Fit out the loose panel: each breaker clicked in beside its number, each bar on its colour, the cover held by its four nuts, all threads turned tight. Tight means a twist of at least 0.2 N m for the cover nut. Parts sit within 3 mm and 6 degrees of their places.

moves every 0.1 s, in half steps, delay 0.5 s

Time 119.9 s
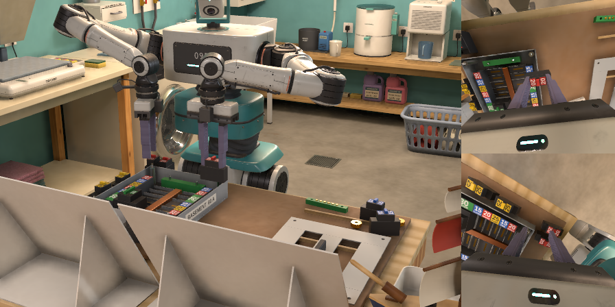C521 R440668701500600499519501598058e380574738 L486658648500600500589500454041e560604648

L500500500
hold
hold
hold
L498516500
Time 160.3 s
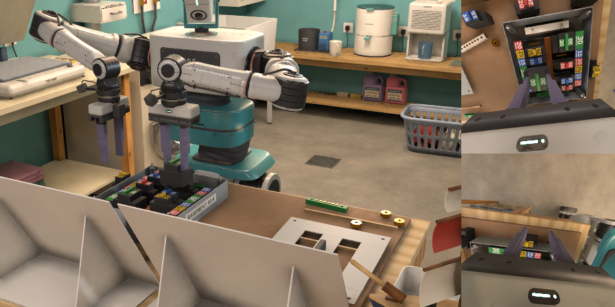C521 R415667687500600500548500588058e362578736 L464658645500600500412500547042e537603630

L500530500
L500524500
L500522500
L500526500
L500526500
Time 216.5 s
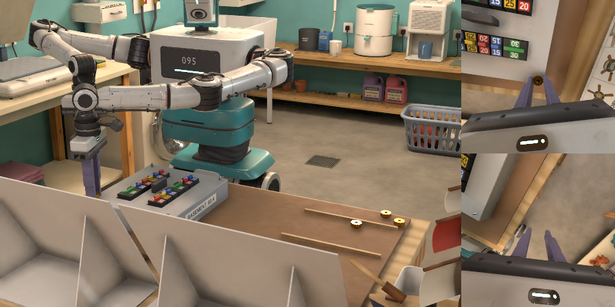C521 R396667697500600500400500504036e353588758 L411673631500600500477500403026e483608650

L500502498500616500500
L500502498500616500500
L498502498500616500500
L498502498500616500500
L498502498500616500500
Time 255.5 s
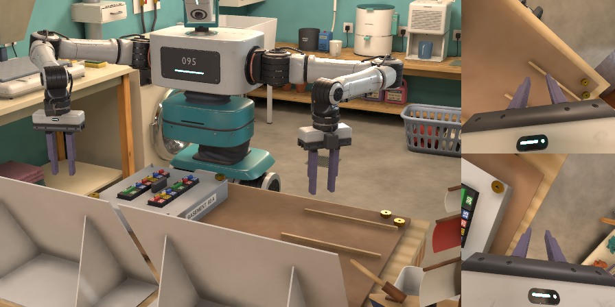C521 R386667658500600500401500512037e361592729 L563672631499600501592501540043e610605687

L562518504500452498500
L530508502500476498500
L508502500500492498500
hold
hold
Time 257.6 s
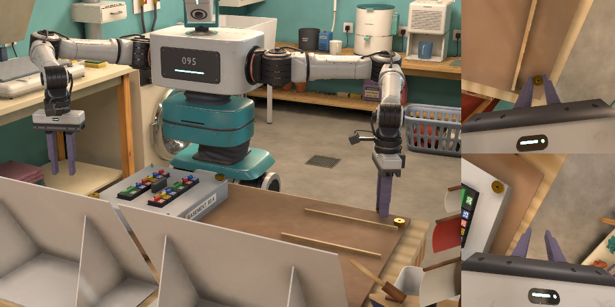C521 R386667658499600500401499512037e361592729 L598685630500600500501500600026e613604703

L393494517502462502500
L393498521500462502500
L395502524500462502500
L397500524500462502500
L397500526500464502500
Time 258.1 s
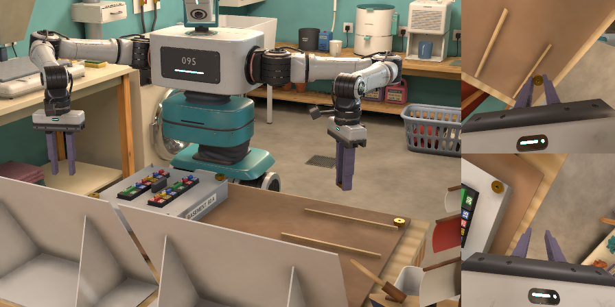C521 R386667658499600500401499512037e361592729 L571667633501600499470501595026e612604696

L398500528500464500500
L400500532500462500500
Re500502500 L400500534500462502500e432498410
L400500536500462502500
L402500536500462502500
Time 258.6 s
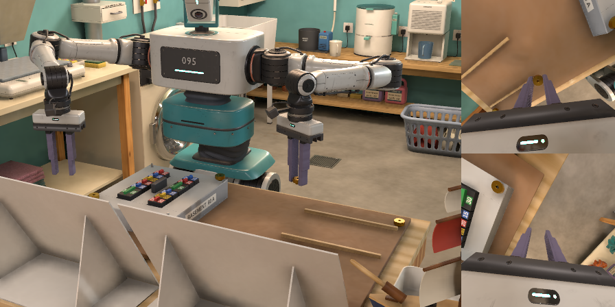C521 R386667659499600500401499512037e361592729 L542667639500600500438500579026e606603677

L402500540500462502500
L402500542500462502500
L403500546500462502500
L405500548500462502500e381494453
Re500494502 L405500550500462502500e378490465
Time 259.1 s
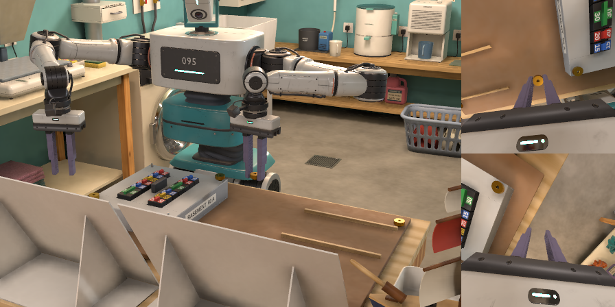C521 R386667658499600500401499512037e361592729 L514667648501600500415501553026e588604651

L405500552500464502500e376492478
L407500556502464502500e379496489
L407498558502462502500
L409500560500462500500
L411500560500464500500
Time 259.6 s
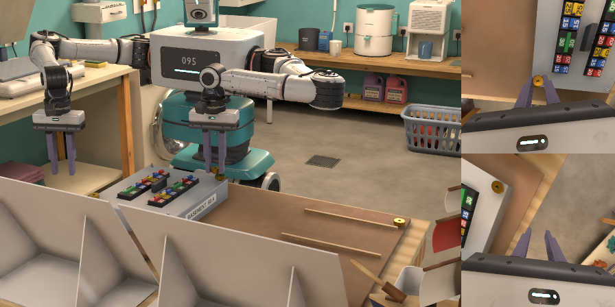C521 R386667658499600500401499512037e361592729 L487667661501600500402501520026e556603633

L414502561500464502500
L419504559500466502500
L441506546500476502500
L464506528500484502500
L483504513
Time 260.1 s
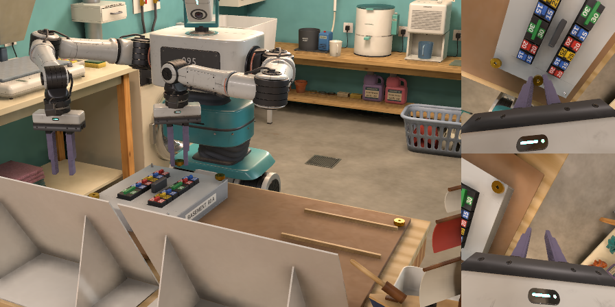C521 R386667658499600500401499512037e361592729 L461667676501600500401501485026e521602632

hold
hold
hold
hold
hold
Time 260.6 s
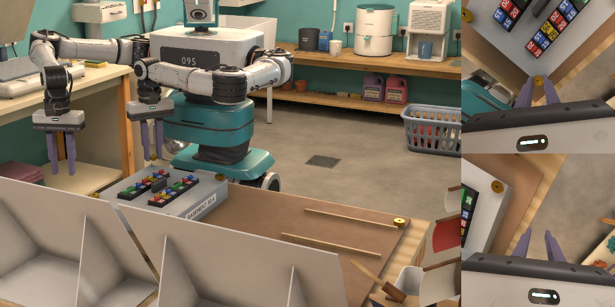C521 R386667659500600500401499512037e361592729 L443668690501600500409501459026e499601640

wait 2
L502510500
L502518500
L500520502
L500516500
L500512500
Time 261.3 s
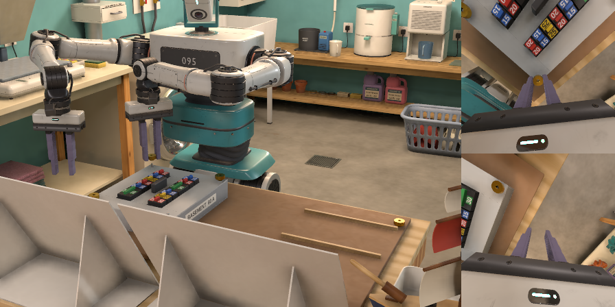C521 R386667658500600500401500512037e361592729 L442668690500600500409500459026e498602640

L500508500500508500500
L500504500500548500500
L500502498500592500500
L500502498500612500500
L500502498500614500500
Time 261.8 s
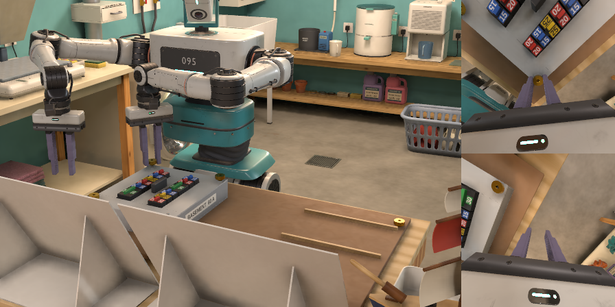C521 R386667659500600500401500512037e361592729 L443672690500600500409500459026e498604640

L500502498500616500500
L500502500500616500500
L500502500500616500500
L500502500500616500500
L500502500500616500500
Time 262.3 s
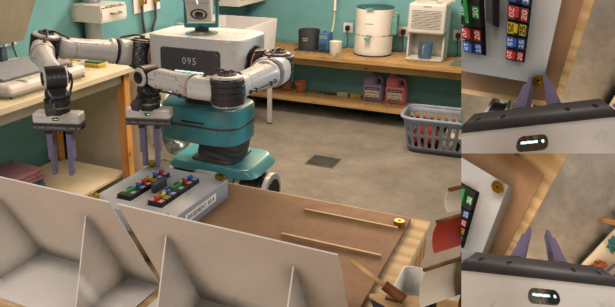C521 R386667659500600500401500512037e361592729 L443673690500600500404500526026e498604640

L498502500500616500500
L498502500500614500500
L500502500500614500500
L500502502500616500500
L500502502500616500500
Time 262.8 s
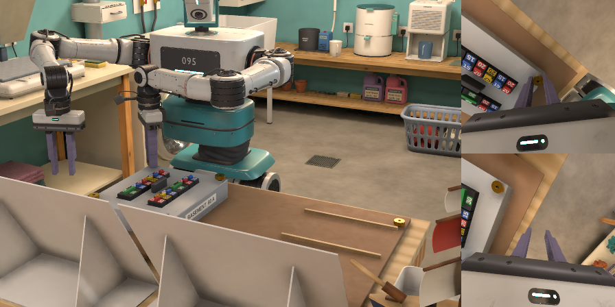C521 R386667658500600500401500512037e361592729 L443673690500600500480500598026e498604640

L500502502500616500500
L500502502500616500500
L500502502500616500500
L500502502500616498500
L500502502500616500500
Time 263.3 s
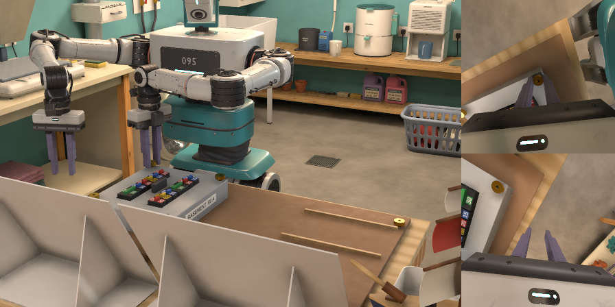C521 R386667658500600500401500512037e361592729 L443673690500600500578500563026e498604640

L502502502500616500500
L502502502500616500500
L502502502500616500500
L502502502500616500500
L502502500500616500500
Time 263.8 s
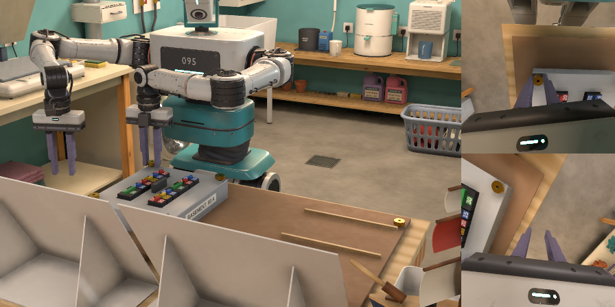C521 R386667658500600500401500512037e361592729 L442673690500600500591500459026e498604640

L502502500500616500500
L502502500500608500500
L502502500500568500500
hold
hold
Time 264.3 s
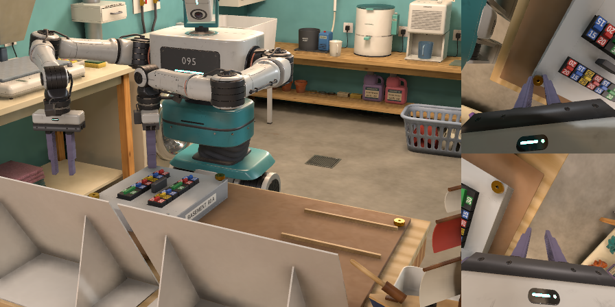C521 R386667658500600500401500512037e361592729 L442673690500600500505500400026e498604640

hold
L502502500500500500510
L502502500500500500508
hold
hold
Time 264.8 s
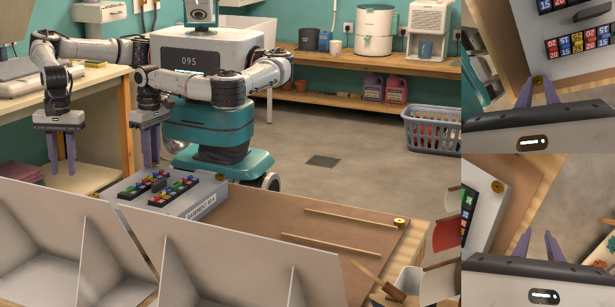C521 R386667658500600500401500512037e361592729 L442673690500600500445500417026e498604640

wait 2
L500492500
L500480500
L504466496500494500500
L513456491500486498500
L533462478500470498500
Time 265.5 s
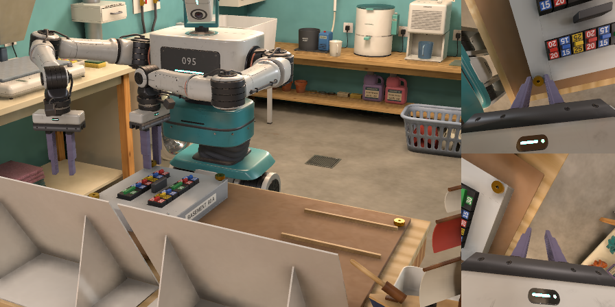C521 R386667658500600500401500512037e361592729 L443674690500600500445500417034e499604640

L558480458500446500500
L577492445500428500500
L587498443500418500500
L589500442500414498500
L591502444500414498500e617496487
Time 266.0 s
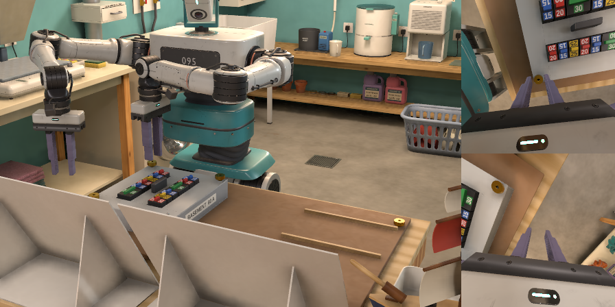C521 R386667658500600500401500512037e361592729 L445666689500600500452500413034e500601639

L591502444500414498500e622496497
L591500446500416498500e621496509
L593500448500416498508
L593500448500414498500
L593500448500414498500
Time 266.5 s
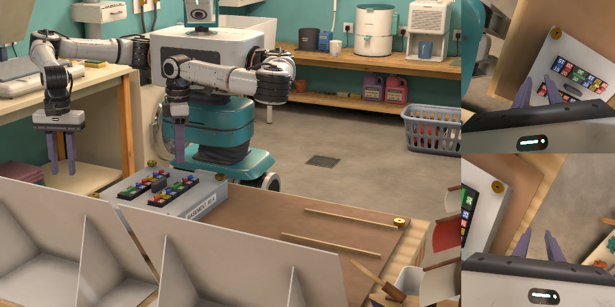C521 R386667658500600500401500512037e361592729 L467664674499600500522500402034e526599631

L595500450500414498500
L595500454500414498500
L595500454500416498500
L595500454500416498500
L597500456500416498500
